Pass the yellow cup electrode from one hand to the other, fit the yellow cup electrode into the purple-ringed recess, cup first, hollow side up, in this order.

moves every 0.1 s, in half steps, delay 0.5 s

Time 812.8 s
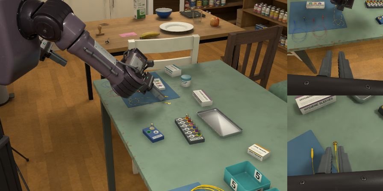C528 R521678570572568488484500401011e485620495 L417635571577564507510500400012e291578585

R505514495
R504516498
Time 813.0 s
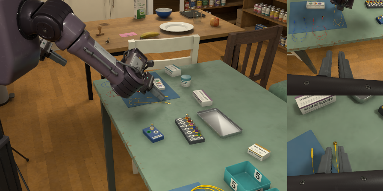C528 R521678570572568488484500401011e485620495 L417635571577564507510500400012e290577585

R504512498
R500506498
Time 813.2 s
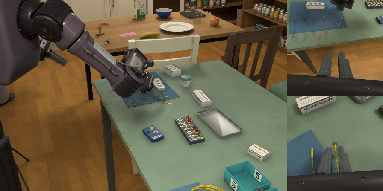C528 R521679570572568488484500401011e485620495 L417635571577564507510500400012e290577585

R498502498
hold
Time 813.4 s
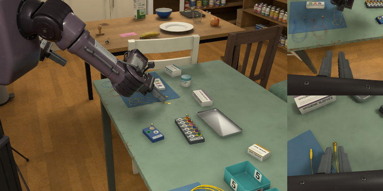C528 R522680569572568488484500401011e486619495 L417635571577564507510500400012e290577584

hold
R498500498500500500488
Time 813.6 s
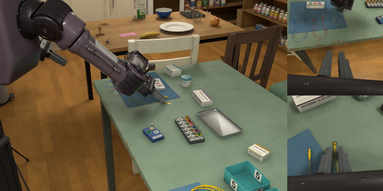C528 R522682569572568488484500401011e487618496 L417635571577564507510500400012e290577584

hold
hold
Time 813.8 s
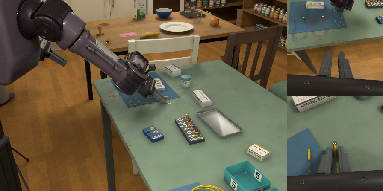C528 R522682569572568488484500401011e487618496 L417635571577564507510500400012e290577584

hold
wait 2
Re499504490
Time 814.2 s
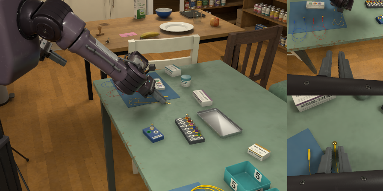C528 R522682569573568488484500401011e487618496 L417635571577564507510500400012e290577585

Re498504482
hold
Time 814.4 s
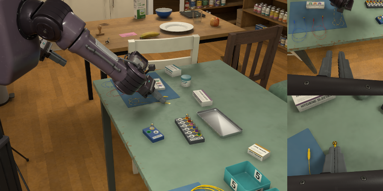C528 R522682569573568488484500401000e487618496 L417635571577564507510500400012e290577585

Re499502488
hold
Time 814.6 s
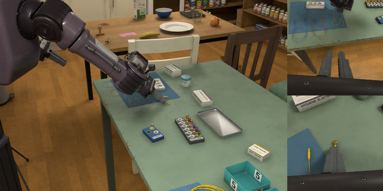C528 R522682569573568488484500401000e487618496 L417635571577564507510500400012e290577585

R496500496e499504488
R487496491500498502500
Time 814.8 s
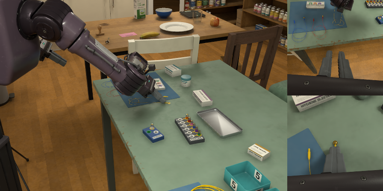C528 R522682569573568488484500401000e487618493 L416635571577564507510500400012e290577585

R470492483500494502500
R446490470500490500500
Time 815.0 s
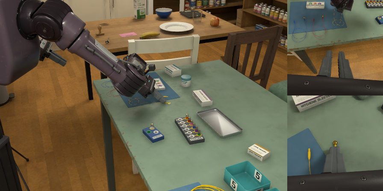C528 R522682570573568488484500401000e487618492 L417635571577564507510500400012e290577584

R427492458500488500500
R418496453500488502500
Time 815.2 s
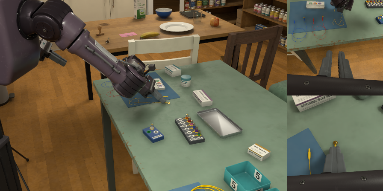C528 R522682570573568488484500401000e487619492 L417635571577564507510500400012e290578584

R418496455500488502500
R415498462500488502500
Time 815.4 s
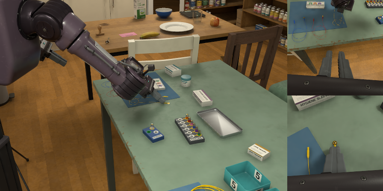C528 R520682569572569489485500401000e487619489 L417635571577564507510500400012e290578585

R413500466498488502500
R412500470498488502500
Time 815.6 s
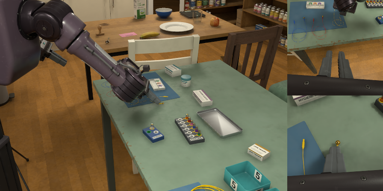C528 R511681564572569493491500400000e487619482 L417635571577564507510500400012e290578585

R414500474500488502500
R427500478500490500500
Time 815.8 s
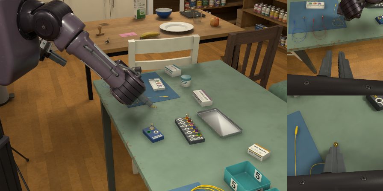C528 R502681559572569497496500400000e487618478 L417635571577564507510500400012e290578585

R444502482500492500500
R462504488
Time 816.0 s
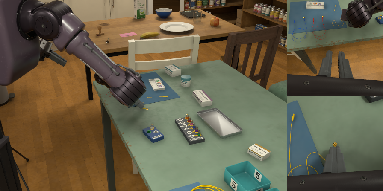C528 R493681555571570500501500400000e487617476 L417635571577564507510500400012e290578585

R479504492500498502500
R490502497
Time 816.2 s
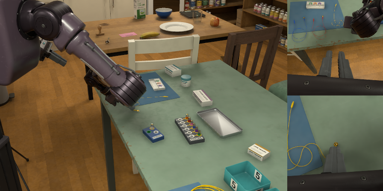C528 R483681552571571504505500400000e487617476 L417635571577564507510500400012e290578585

hold
R500500498
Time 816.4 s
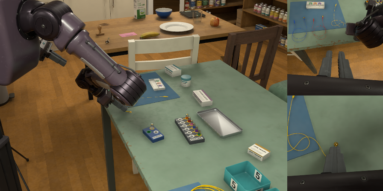C528 R477681550571570506509500400000e487618477 L416635571577564507510500400012e290578585

hold
hold
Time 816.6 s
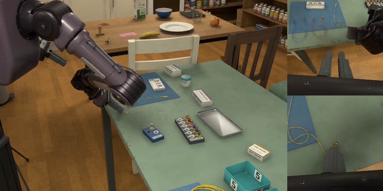C528 R474682550570571507509500400000e487618477 L417635571577564507510500400012e290578585

hold
hold
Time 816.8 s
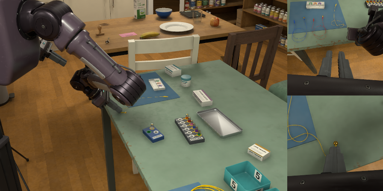C528 R474682550570571507510500400000e487618477 L417635571577564507510500400012e290578585

hold
R498500500500500498512 L498498500500500500512
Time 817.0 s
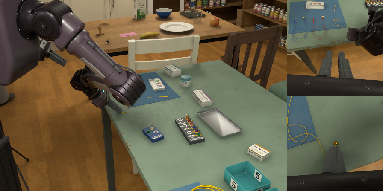C528 R474682550570571507510500400000e487618477 L417635571577564507510500400012e290578585

hold
R500498500500500500500
